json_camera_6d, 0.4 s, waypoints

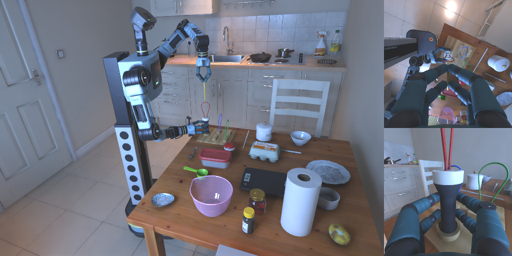R 92 -14 1600, 96 -18 22, 27 42 -87, 21, tips 19 -18 130, 19 19 130, -19 19 130, -19 -18 130. L 73 -297 1477, 7 89 45, 100 -6 -4, 0, tips 19 6 131, 19 -7 131, -19 -8 131, -19 8 131. Base. Camera 788, -7 -89 -45
{"right": {"position": [0.092, -0.014, 1.600], "rotation": [-0.068, -0.890, -0.450, 0.273, 0.417, -0.867], "gripper": 0.021, "thumb": [0.019, -0.018, 0.130], "index": [0.019, 0.019, 0.130], "middle": [-0.019, 0.019, 0.130], "ring": [-0.019, -0.018, 0.130]}, "left": {"position": [0.073, -0.297, 1.477], "rotation": [0.006, -0.454, 0.891, 0.998, -0.057, -0.036], "gripper": 0.000, "thumb": [0.019, 0.006, 0.131], "index": [0.019, -0.007, 0.131], "middle": [-0.019, -0.008, 0.131], "ring": [-0.019, 0.008, 0.131]}, "base": [0.000, 0.000, 0.000]}

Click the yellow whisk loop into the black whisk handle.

{"right": {"position": [0.092, -0.015, 1.600], "rotation": [-0.068, -0.890, -0.452, 0.273, 0.419, -0.866], "gripper": 0.007, "thumb": [0.019, 0.010, 0.116], "index": [0.019, -0.026, 0.095], "middle": [-0.019, -0.026, 0.095], "ring": [-0.019, 0.024, 0.101]}, "left": {"position": [0.074, -0.280, 1.486], "rotation": [0.006, -0.454, 0.891, 0.998, -0.056, -0.036], "gripper": 0.000, "thumb": [0.019, 0.004, 0.130], "index": [0.019, -0.003, 0.129], "middle": [-0.019, -0.004, 0.129], "ring": [-0.019, 0.004, 0.129]}, "base": [0.000, 0.000, 0.000]}
